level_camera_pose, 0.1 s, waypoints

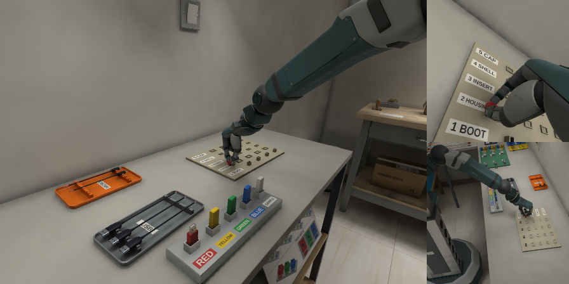R 68 303 668, 0 100 0, -50 0 86, 0, tips 15 36 124, 16 56 125, 6 44 69. Base. Camera 328, 2 35 94, 100 -5 0
R517576417500600500450500586000t500500500i500500500m500500500 B500500500

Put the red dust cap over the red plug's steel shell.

R517562414500600500449500586000t501505499i501494498m500500496
